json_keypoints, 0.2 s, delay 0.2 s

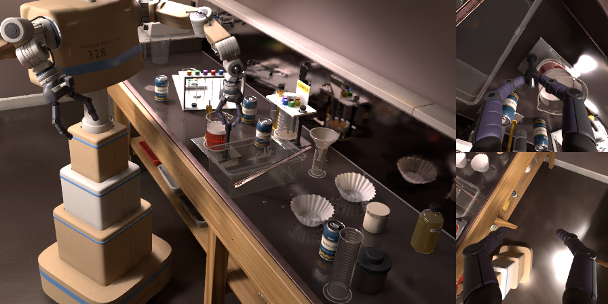R 415 -420 371, 54 17 -82, 3 -98 -18, 84, tips 0 -51 146, 0 50 146. L 510 220 169, 0 0 -100, -97 -24 0, 23, tips 0 19 146, 0 -20 147. Base. Camera 1450 -1269 1059, -46 73 -50, 82 56 7
{"right": {"points": [350.0, -440.6, 469.6, 413.7, -369.1, 380.5, 416.4, -471.5, 361.2], "thumb": [0.0, -50.8, 146.0], "index": [0.0, 49.9, 146.5]}, "left": {"points": [510.6, 220.2, 289.1, 489.7, 215.0, 169.1, 531.1, 225.2, 169.1], "thumb": [0.0, 19.4, 146.1], "index": [0.0, -19.7, 146.8]}, "base": [0.0, 0.0, 0.000]}

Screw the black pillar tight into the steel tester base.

{"right": {"points": [350.0, -440.6, 469.6, 413.7, -369.1, 380.4, 416.4, -471.7, 361.2], "index": [0.0, 50.1, 146.5]}, "left": {"points": [510.6, 220.2, 289.0, 498.3, 217.1, 169.1, 522.5, 223.0, 169.0], "thumb": [0.0, 9.5, 142.4], "index": [0.0, -5.3, 141.1]}, "base": [-0.1, 0.0, 0.000]}
